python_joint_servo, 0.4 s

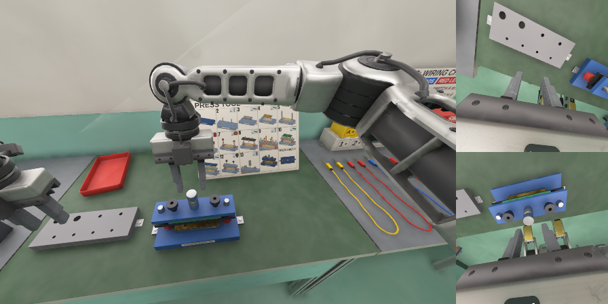R joints 101 5 -92 86 -67 92 -101, 362 50 199, -22 -1 -98, 5 -100 0, 39. L joints 102 85 -98 124 93 -92 -131, 332 353 157, 0 0 -100, 19 -98 0, 39. Torso joints 342. Base. Camera 125 -9 477, 78 -8 -62, -10 -99 0
right.servo_j([1.757, 0.093, -1.604, 1.510, -1.167, 1.609, -1.771])
right.gripper.move(0.039)
left.servo_j([1.782, 1.489, -1.714, 2.163, 1.623, -1.613, -2.280])
left.gripper.move(0.039)
torso.move(0.342)
base.move(0.000, 0.000, 0.000)

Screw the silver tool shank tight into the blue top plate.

right.servo_j([1.758, 0.077, -1.577, 1.593, -1.320, 1.627, -2.259])
